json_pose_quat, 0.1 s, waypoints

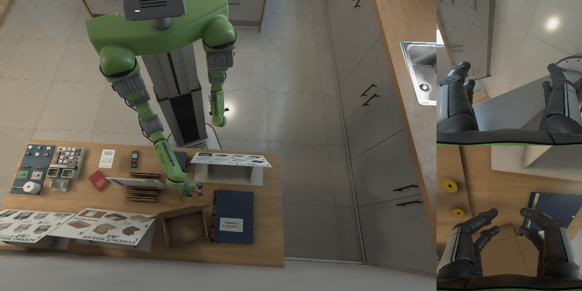R 498 -93 900, 14 22 -96, 26 93 25, 37, tips 18 -26 147, 18 26 146, -18 26 147, -18 -27 147. L -102 225 698, -81 13 -57, 57 -2 -82, 126, tips 19 74 147, 18 -74 146, -18 -74 147, -18 74 147. Base. Camera 762 -50 2199, -34 12 -93, 34 94 0
{"right": {"position": [0.498, -0.093, 0.900], "rotation": [0.056, 0.139, 0.981, 0.122], "gripper": 0.037, "thumb": [0.018, -0.026, 0.147], "index": [0.018, 0.026, 0.146], "middle": [-0.018, 0.026, 0.147], "ring": [-0.018, -0.027, 0.147]}, "left": {"position": [-0.102, 0.225, 0.698], "rotation": [0.361, -0.655, -0.598, 0.288], "gripper": 0.126, "thumb": [0.019, 0.074, 0.147], "index": [0.018, -0.074, 0.146], "middle": [-0.018, -0.074, 0.147], "ring": [-0.018, 0.074, 0.147]}, "base": [0.000, 0.000, 0.000]}

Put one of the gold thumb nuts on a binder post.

{"right": {"position": [0.486, -0.100, 0.899], "rotation": [0.039, 0.115, 0.989, 0.083]}, "left": {"position": [-0.103, 0.226, 0.697], "thumb": [0.018, 0.074, 0.147], "ring": [-0.018, 0.074, 0.146]}}
